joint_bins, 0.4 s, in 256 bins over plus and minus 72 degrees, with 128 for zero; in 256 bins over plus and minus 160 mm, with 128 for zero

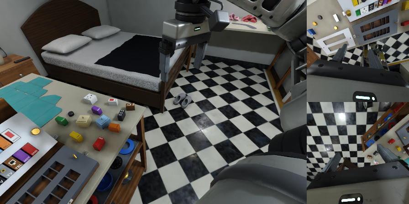R joints 108 70 -79 118 -71 111 -128, 343 -299 330, 0 0 -100, 0 100 0, 110. L joints 112 71 -84 118 110 -110 51, 341 301 329, 0 0 -100, 0 -100 0, 62. Torso joints 436. Base. Head -34 42. Camera 112 -47 515, 61 -42 -67, -56 -83 0

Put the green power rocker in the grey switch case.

128 127 128 127 128 128 128 255 127 127 128 127 128 128 127 145 128 129 128 132 128 128
